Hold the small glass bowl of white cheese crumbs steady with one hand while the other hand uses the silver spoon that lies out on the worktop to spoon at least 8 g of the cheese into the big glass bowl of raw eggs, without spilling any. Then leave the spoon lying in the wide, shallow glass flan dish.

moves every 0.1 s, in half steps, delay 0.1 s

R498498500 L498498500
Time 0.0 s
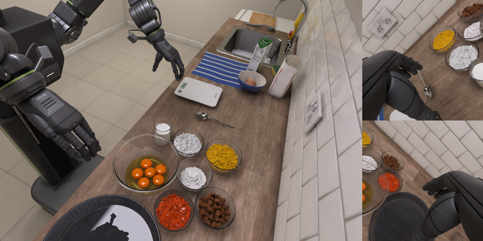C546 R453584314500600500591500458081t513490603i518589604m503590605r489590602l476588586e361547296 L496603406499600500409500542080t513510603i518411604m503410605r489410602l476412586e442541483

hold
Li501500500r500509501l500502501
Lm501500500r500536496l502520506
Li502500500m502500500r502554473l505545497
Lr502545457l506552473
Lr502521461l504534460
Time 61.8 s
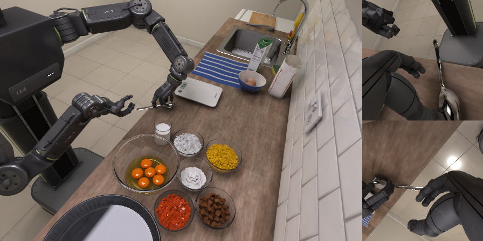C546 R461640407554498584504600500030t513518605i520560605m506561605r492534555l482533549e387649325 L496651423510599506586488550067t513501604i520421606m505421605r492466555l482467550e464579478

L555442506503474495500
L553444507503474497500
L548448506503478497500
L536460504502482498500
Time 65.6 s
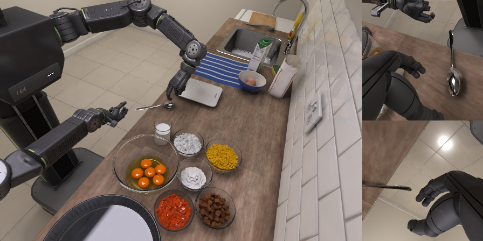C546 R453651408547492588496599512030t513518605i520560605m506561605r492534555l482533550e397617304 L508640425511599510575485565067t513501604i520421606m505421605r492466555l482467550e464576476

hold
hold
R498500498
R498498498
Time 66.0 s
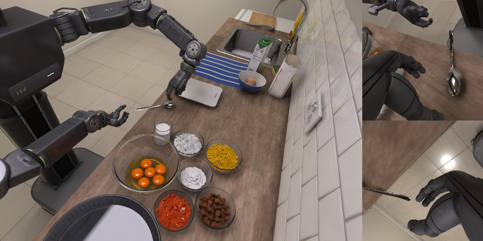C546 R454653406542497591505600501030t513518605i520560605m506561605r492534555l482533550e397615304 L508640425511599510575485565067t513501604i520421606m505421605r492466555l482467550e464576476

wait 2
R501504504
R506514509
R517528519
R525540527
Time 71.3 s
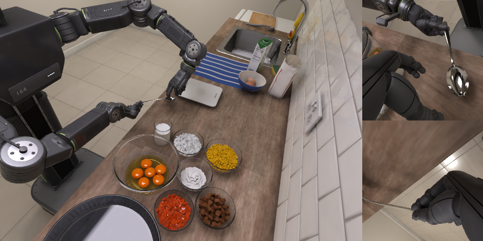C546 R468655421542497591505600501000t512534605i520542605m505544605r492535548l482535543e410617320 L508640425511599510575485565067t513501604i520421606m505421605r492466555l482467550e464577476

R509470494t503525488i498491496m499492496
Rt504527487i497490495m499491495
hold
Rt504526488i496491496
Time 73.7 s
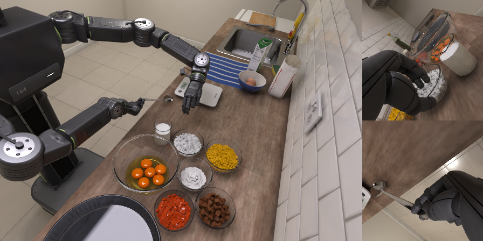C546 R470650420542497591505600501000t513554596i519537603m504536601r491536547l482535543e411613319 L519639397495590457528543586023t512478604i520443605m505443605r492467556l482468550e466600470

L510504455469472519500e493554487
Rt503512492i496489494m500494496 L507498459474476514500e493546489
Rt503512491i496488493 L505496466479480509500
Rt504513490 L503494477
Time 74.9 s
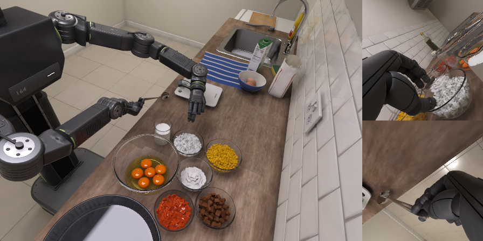C546 R470650420542497591505600501000t512556596i519537603m504533599r491536547l482535543e411613319 L522640388495579439507561579027t512481605i520441605m505441605r492467556l482468550e465609470

Rt504513490i496487493m500495497 L469496552516478509500e472500586
L458496567521470512500e462492607
Rr500500499 L452494578523464511500
Rl500500499 L448494581523464513500
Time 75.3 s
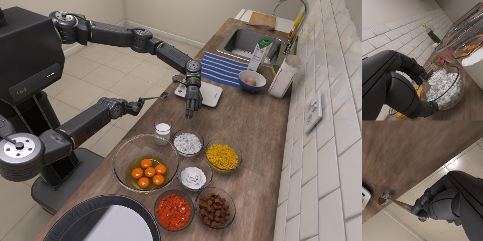C546 R470650420542497591505600501000t512556595i519537604m504533599r491536548l481535543e411613319 L518640397498584446493554584036t512485605i520436605m505436605r492467556l482468550e459608486

L447494584523462513500
L447496586524462515500
L447496586524462515500
L446498588524462515500
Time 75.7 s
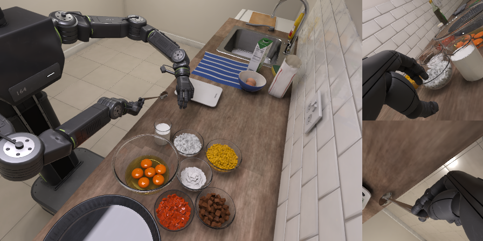C546 R470650420542497591505600501000t512556595i519537604m504533599r491536547l481535542e411613319 L511640409502590456475543587037t512485605i520436605m505436605r492467556l482468550e453602499

L446500588522462516500
L446502588521462514500
L448502587521462514500
L447504586523460513500
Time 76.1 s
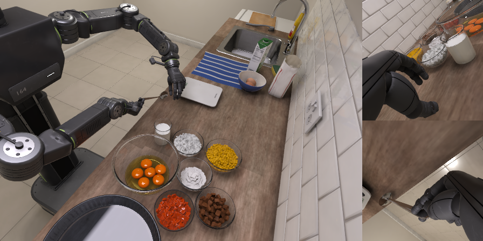C546 R470650420542497591505600501000t512556595i519537604m504533599r491536547l481535542e411613319 L503640423502595468453529584037t512485605i520436605m505436605r492467556l482468550e442595511

L449504583523460513500
L453506572521464512500
L460504558517472511500
L472502539512480508500
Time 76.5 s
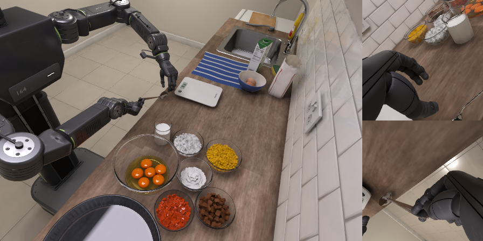C546 R470650420542497591505600501000t512556595i519537604m504533599r491536547l481535542e411613319 L495641437501598481435515574037t512485605i520436605m505436605r492467556l482468550e431593519

hold
L492500508
hold
hold
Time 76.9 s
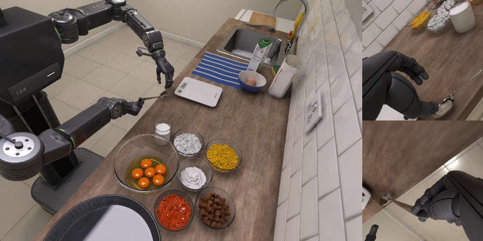C546 R470650420542497591505600501000t512556595i519537604m504533599r491536547l481535542e411613319 L492642443499599486428509569037t512485605i520436605m505436605r492467556l482468550e427592521

hold
L493512504498496498500
L491526506495490495500
L486544511490484494500
L485552514488480494500
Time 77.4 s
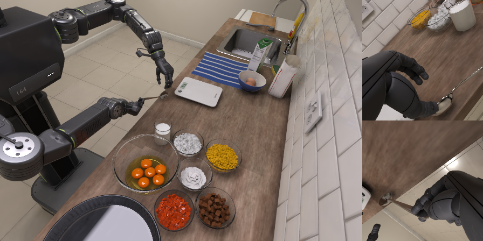C546 R470650420542497591505600501000t512556595i519537604m504533599r491536547l481535542e411613319 L492644443501599484426511567037t512485605i520436605m505436605r492467556l482468550e426592522

L486552511490484494500
L487550507
L490544502
L492538500
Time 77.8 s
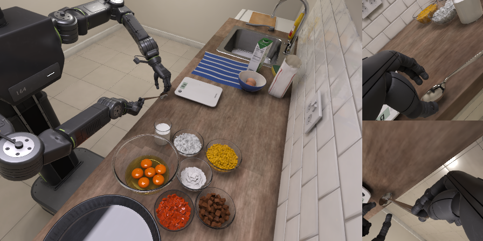C546 R470650420542497591505600501000t512556595i519537604m504533599r491536547l481535542e411613319 L490653445505598480421516560037t512485605i520436605m505436605r492467556l482468550e424592523

L494530499
L494522499500500500500
hold
L496506501
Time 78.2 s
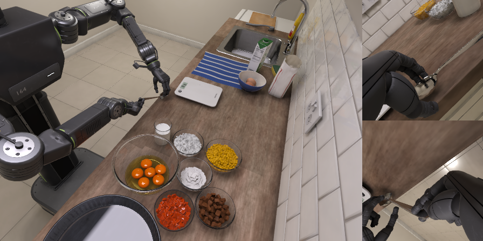C546 R470650420542497591505600501000t512556595i518537604m504533599r491536547l481535542e411613319 L489658445505598480421517559037t512485605i520436605m505436605r492467556l482468550e425592522

hold
Lt500496500i500503500m500503500
Lt500494500i500505500m500505500
Li500505500m500505500
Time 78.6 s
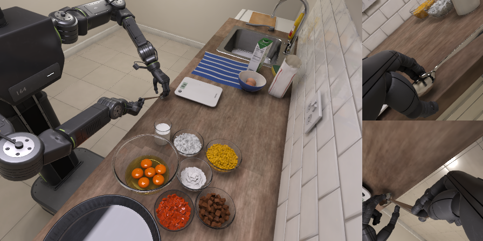C546 R470650420542497591505600501000t512556595i518537604m504533599r491536547l481535542e411613319 L489658445505598480421516559034t512484605i520437605m505438605r492467556l482468550e425592522

Lt500495500i500505500m500505500
Lt500496500i500505500m500505500
Lt500496500i500505500m500505500
Lt500496500i500505500m500505500
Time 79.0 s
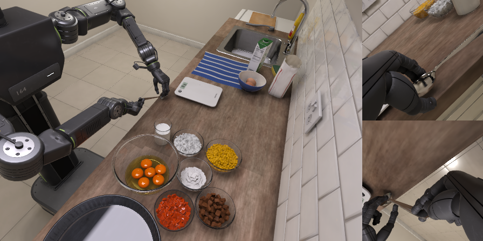C546 R470650420542497591505600501000t512556595i519537604m504533599r491536547l481535542e411613319 L489658445505598480421516559021t512478605i520444605m505444605r492467556l482468550e425592522

Lt500496500i500505500m500506500
Lt500495500i500505500m500506500
Lt500495500i500506500m500506500
Lt500495500i500506500m500506500
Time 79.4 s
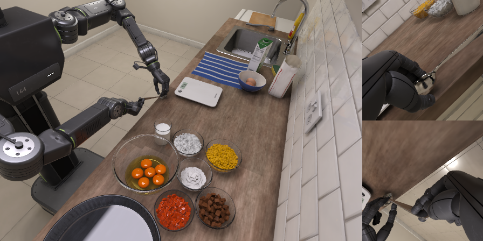C546 R470650420542497591505600501000t512556595i518537604m504533599r491536547l481535542e411613319 L489658445505598480421516559011t512474605i520449606m505450606r492467556l482468550e425592522

Rt504510493i496488493m500497498 Lt500495500i500506500m500506500
Rt503504498i498492496m500501500 Lt500495500i500505500m500505500
Lt500496499i499502499m500502499
Ri498492496 Lt501490496i499504497m500502497r500500498l500499498
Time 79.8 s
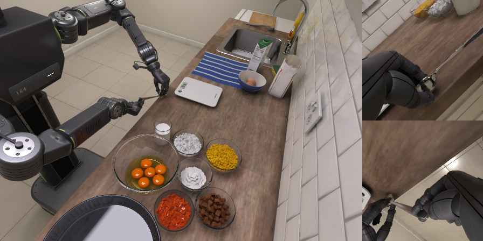C546 R470650420542497591505600501000t512556595i517538604m504533599r491536547l481535542e411613319 L489658445505598480421516559003t513471606i521454606m505456606r492467556l482468550e425592522

Rt504506497i499490495m500499500 Lt502485494i498505497m499504497l501500498
Rt505509495i498488494m500498499 Lr500500497l501500498
Rt505510493i497488493m500497498 Li499506498m499505497l501500498
Rt504507495i497490495m500498499 Lt501488496m500506497r500500498
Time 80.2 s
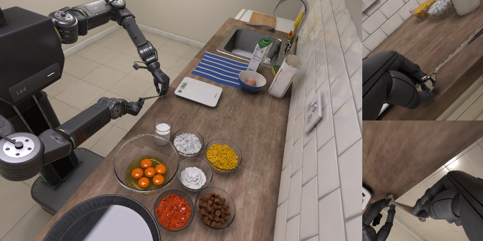C546 R470650420542497591505600501000t512556596i519537603m504533599r491536547l481535542e411613319 L489658445505598480421516559001t513469604i520454605m505456605r492467553l483467547e425592522

Rt503506496i497491495m500499499r500500501l501500501 Li499507498r500500498l500500498
Rt504509494i496491495m500498498
Rt503507496i496491496m500499499 Lr500500498l500500498
Rt502502499i498494497m500501501r500501499l500500499
Rt501494504i498498499m501505503 L498496498r500500498l500500498
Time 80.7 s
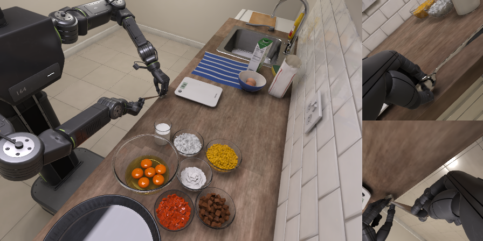C546 R470650420542497591505600501000t512556596i520538604m504533599r491536548l482535543e411613319 L489658445505598480421516559001t513469604i520455606m505456605r492467551l482467545e425592522

R498494500t501487507i498500500m501508505r500500501l500499501 L498494498
R502490498t500487506r500498503l501499503 L499488496
R507482492t500490505i498497499m501506504r500498504l501499504 L506484490m500505498r499499499l500499499
R515480482t500489505 L515480482
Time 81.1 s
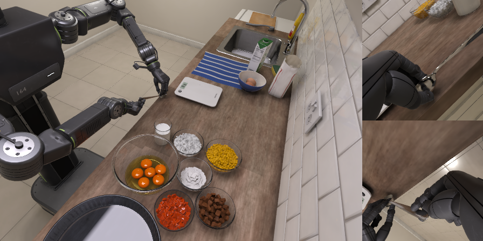C546 R470649420542497591505600501000t513554597i521542606m504534600r491535549l482534544e411612319 L490657445505598480421516559001t513469605i520455606m505456605r492467549l482467544e425592522

R527478474t500490505 L527480474
R537480465m501507504 L537480465
R546482457 L546482459r500499499l500499499
R546486457 L546484457
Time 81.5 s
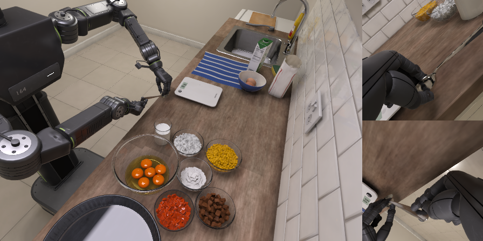C546 R475646416542497591505600501000t513554597i521542605m504533600r491534551l482534546e411609318 L494655441505598480421516559001t513469605i520455606m506456605r491466548l482466543e430594519

R544488457m501506503 L544486457
R535490465t500489505 L535490464
R525494474m501507504 L524492472
R512494481500502500500r500500501 L515494482e525498484
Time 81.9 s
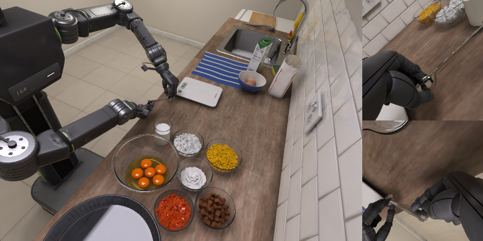C546 R482644410542497591505600501000t513554597i521542605m504533600r491534551l482534546e410610317 L501653435505598480421516559001t513469605i520455606m506456605r492465547l482465543e437596515

R501494485t500491504m501506503
R493492485t500492504r500500499l500500499
R485492481t500493504i498495498 L498496498
R480490476t500494504m501505503r500501498
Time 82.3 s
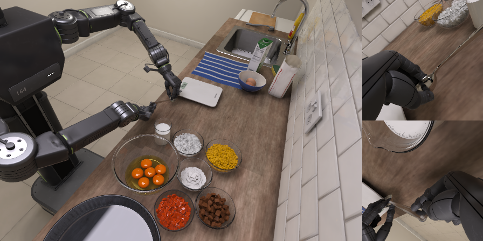C546 R483644408543497590505600501000t513554597i520541605m504533600r492534552l482534546e410609317 L503653433505598480421516559001t513469605i520455606m506456605r492465547l482465543e438595514

R475488473i498495498l500500499e484488473 L498498498
R473488471e483484471
R473488471e481488471
R478490476
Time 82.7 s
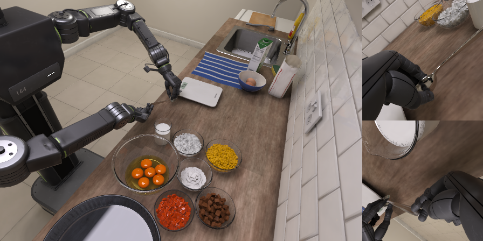C546 R480642403543497590505600501000t513554597i520541605m504533600r492535550l482534545e407607311 L503653433505598480421516559001t513469605i520455606m506456605r492465547l482465543e438595514

R484492485t500495503i498495498
Rt500496502i498494497m500504502l501500501
Rt500497502m500503502r500499501
Rt500495502i498495498m500504502r500501498l500501498
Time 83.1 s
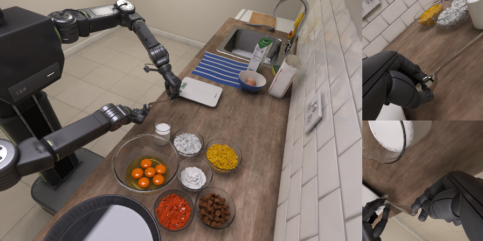C546 R478641401543497590505600501000t513554597i520540605m504533600r492535550l482534545e405606309 L503653433505598480421516559001t513469605i520455605m506456605r492465547l482465543e438595514

Rt500496503i499496498r500501498
Rt499490506i500499499m500507503
Rt499485507i501501499m500509504r500501498l500501498
Rt498485507r500499500l501500501
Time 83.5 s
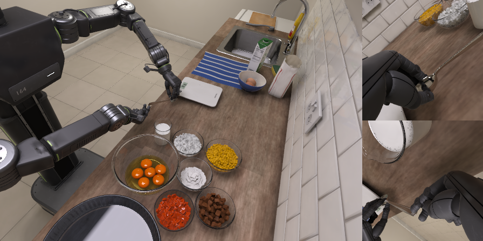C546 R478641401543497590505600501000t513554598i521539604m504535600r492536548l482535543e405606309 L503653433505598480421516559001t513469605i520455605m506456605r492465547l482465543e438595514

Rt498486506r500499502l501499502
Rt498488505i501501500m499506502r500498503l501499503
Rt497485505i501503500m499507503r500499504l500499503
Rr500499504l500499503
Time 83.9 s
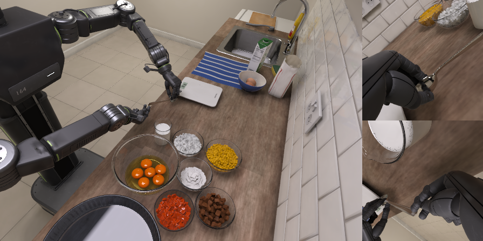C546 R478641401543497590505600501000t513551600i521539603m504538601r492535550l482534545e405606309 L503653433505598480421516559001t513469605i520455605m506456605r492465547l482465543e438595514

Rt497489504i501502500m500505502l500499503 Li499505498r500499499
Rt497493503i500499499m499504501
R496498499t497488504i501501500m499507502 L500494498497502497500
R495496497t497484505i502513502m500515503r500500501l500500501 L504490499496506493500
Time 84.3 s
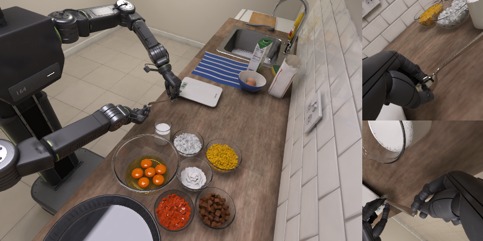C546 R478641401543497590505600501000t513548602i521539602m503539601r492534553l482533548e405606309 L503653433505598480421516559001t513469605i520455605m506456605r492464547l482465542e438595514

R490494494t497475505i502520502m501521503r500500502l500500502 L510484498493514485500
R488492492t497473504i501518501 L516478497489520480500
R486490493502500500500t499482501i499511500m501510500 L520474496486524474500
R487490497506500499500t500491499 L522470497486526472500
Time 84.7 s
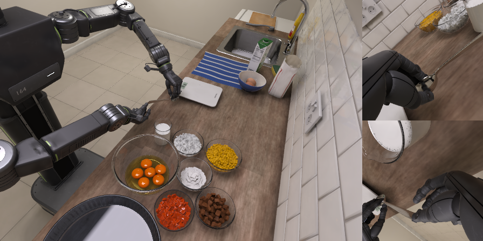C546 R477641400543497590505600501022t510524607i523558604m504559604r492534555l482533550e404606308 L505650433511596475428525564001t513469605i520455605m506456605r492464547l482465542e438595515

R491492504510500500500t501497499i498502501 L521470495483526471500
R494492510514500499500t501499499m500500501 L521470495481526471500
R495492515516500500500t501499499m501500501 L521470493480526474500
R498492519518500500500 L521470491480528474500
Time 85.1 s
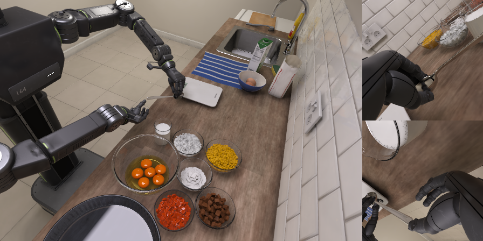C546 R476639401543492590505600506030t511518606i521561604m504562604r492534555l482533550e403608308 L509646432520591464443541571001t513469605i520455605m506456605r492464547l482465542e437595515

R498494521520500500500t501500499i499500500 L518470488478528474500
R498494521520502500500t501500499i499500501m500499500 L515470484476528475500
R498494521520502500500 L512468481474528475500e509550486
R498494519520502500500 L512468479472530477500e508566482
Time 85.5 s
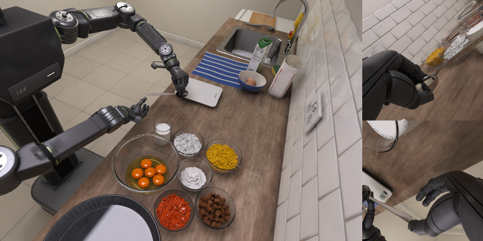C546 R476638404543484589505599516030t512518605i521561605m505561605r492534555l482533550e403612309 L512642430524584452458554573001t513469605i520455605m506456605r492464547l482465542e438598514

R498492519520500500500 L508470482473530479500e507576478
R498492521520500500500 L509472484471530482500e512576471
R498492521520500500500 L506472482472528484500e516574464
R498494521520502500500 L504474481470530484500e517572457
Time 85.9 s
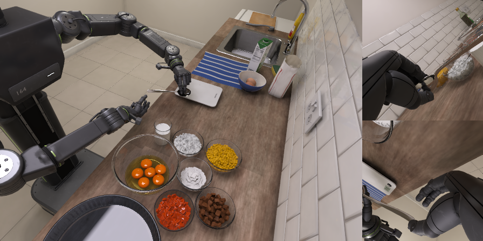C546 R476637407543473586505596527030t512518604i520561605m505561605r492534555l482533550e402620312 L514636426524572435479570569001t513469605i520456605m506456605r492464547l482465542e440611510

R498494521520502500500 L501474477470530486500e520570451
R498494521522502499500 L497474476471530488500t502486495i499503499e523564446
R498492521520502500500 L497474476471530490500e525564437
R498492519520502500500 L497476476473530490500e526558433
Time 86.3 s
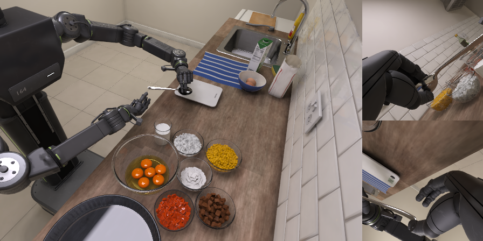C546 R477636411544464582505592538030t512518604i520561605m505561605r492534555l482533550e401626315 L515632422517558421495581559001t513469604i520455605m506456606r492464547l482465542e443621502

R497494513514502499500 L498480480478524493500e525548437
R498496511512500499500 L496486482482518494500e519536449
L495490489489512496500
R497496503504500499500
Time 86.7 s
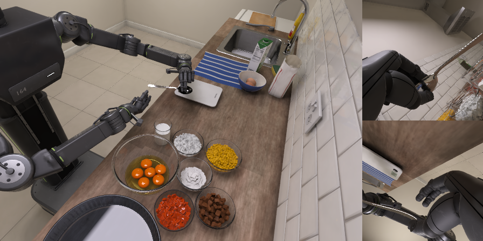C546 R477635413545457579505589546030t512518604i520561605m505561605r492534555l482533550e400631318 L514629419508548412506587548001t513469604i520455605m506455606r492464547l482465542e446627494

R496498501
hold
hold
R501498504496500499500
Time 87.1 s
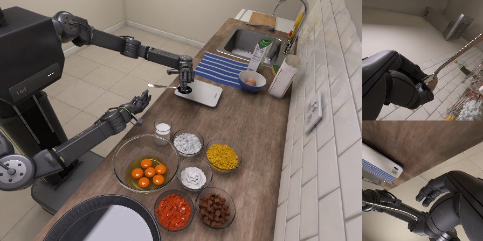C546 R477635413545456578506588546030t512518604i520561605m505561605r492534555l482533550e400631318 L514629419507546411508588546001t513469604i520455605m506455606r492464547l482465542e446628493

R505498511491500496500
R511496520486500493500
R514494526484502493500
R514490528488502494500
